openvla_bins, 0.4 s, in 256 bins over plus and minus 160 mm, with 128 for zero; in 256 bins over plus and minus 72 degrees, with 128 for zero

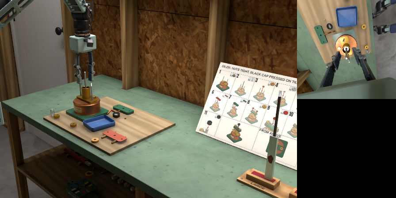R -275 -93 1547, -1 93 36, -70 25 -67, 48. Base. Camera 650, 0 -93 -36

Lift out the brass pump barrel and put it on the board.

128 155 139 128 128 128 88 128 128 128
